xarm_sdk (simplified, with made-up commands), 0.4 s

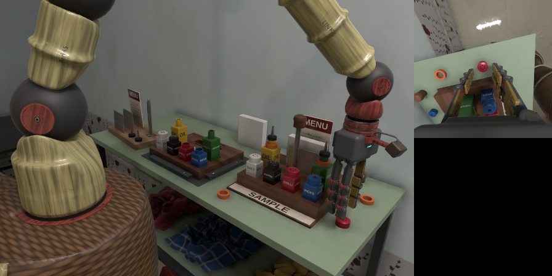R 407 -479 57, 0 1 -100, -92 39 0, 48. Base. Camera -282 -546 460, 78 50 -37, 54 -84 1
arm.set_servo_cartesian([406.9, -478.8, 56.8, 179.8, 0.3, -113.1])
arm.set_gripper_position(311)
base.move(0.0, 0.0, 0.0)

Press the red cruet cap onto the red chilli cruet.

arm.set_servo_cartesian([405.3, -481.2, 30.3, 179.6, 0.4, -113.1])
arm.set_gripper_position(156)
